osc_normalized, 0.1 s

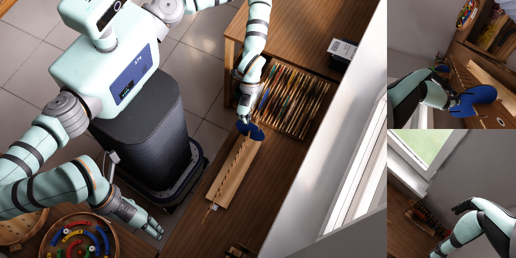R 430 -332 1279, 0 0 -100, 100 0 0, 81, tips 13 -10 103, 18 89 104, 3 90 105. L 436 146 963, 34 -1 -94, -14 99 -6, 0, tips 12 -33 105, 14 -45 106, 5 -37 59. Base. Camera 649 -350 2091, -28 30 -91, 81 58 -7

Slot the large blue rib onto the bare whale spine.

[0.000, 0.000, 0.000, 0.000, 0.000, 0.000, -1.00, 0.000, 0.000, 0.000, 0.000, 0.000, 0.000, 0.000, 0.000, 0.000, -0.002, 0.000, -0.065, 0.012, 0.001, 0.000, 1.00, 0.000, 0.000, 0.000, 0.000, 0.000, 0.000, 0.000, 0.000, 0.000, 0.000, 0.000, 0.000]
